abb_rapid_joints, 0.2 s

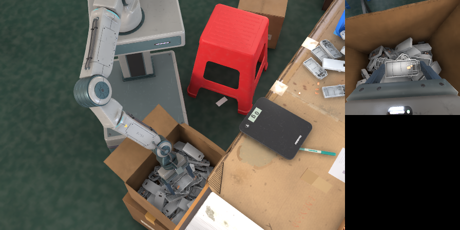R joints 22 98 37 85 -152 22 -94, 611 124 516, 42 27 -87, 56 -83 1, 95. Torso joints 523. Camera 1111 80 2102, -46 3 -89, 15 99 -5
MoveAbsJ [22.4,97.9,37.3,85.4,-152.3,21.5,-93.9], vmax, fine, tool0;
g_MoveTo 95.1;
Set_torso [522.7];

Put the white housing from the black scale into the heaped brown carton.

g_MoveTo 110.0;
